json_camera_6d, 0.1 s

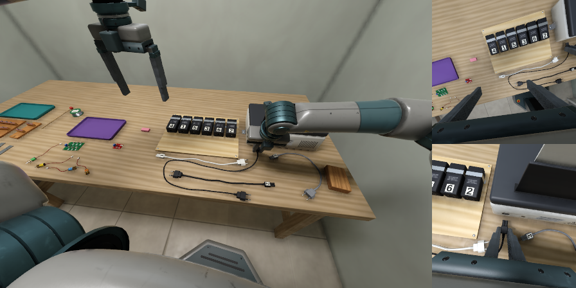R 179 22 615, 5 35 94, 99 9 -8, 18. L -221 -157 445, 0 67 74, 97 19 -17, 128. Camera 516, 0 -67 -74
{"right": {"position": [0.179, 0.022, 0.615], "rotation": [0.115, -0.934, 0.338, 0.992, 0.091, -0.084], "gripper": 0.018}, "left": {"position": [-0.221, -0.157, 0.445], "rotation": [0.254, -0.715, 0.651, 0.967, 0.187, -0.172], "gripper": 0.128}}

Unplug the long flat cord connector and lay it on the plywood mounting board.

{"right": {"position": [0.177, 0.020, 0.613], "rotation": [0.102, -0.935, 0.340, 0.994, 0.081, -0.076], "gripper": 0.000}, "left": {"position": [-0.221, -0.157, 0.446], "rotation": [0.254, -0.716, 0.650, 0.967, 0.188, -0.171], "gripper": 0.128}}
